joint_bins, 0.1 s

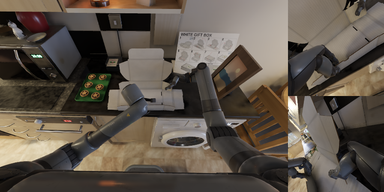R joints 30 18 4 75 82 -87 5, 597 -118 98, -47 77 -44, 87 50 -6, 51, tips 17 13 123, 27 81 125, 6 81 124, -13 40 67. L joints 17 20 -47 119 2 -98 56, 466 38 50, -14 0 -99, -99 -3 14, 0, tips 16 -37 123, 24 -50 123, 6 -51 123, -14 -43 56. Torso joints 757. Base. Head 1 52. Camera 123 1 590, 61 1 -79, 1 -100 0

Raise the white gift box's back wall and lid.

120 128 126 143 123 132 125 134 128 128 128 128 128 128 128 128 128 128 128 128 128 128 128 128 128 128 128 1 128 128 128 128 128 128 128 128 128 128 128 128 128 128 128 128 128 128
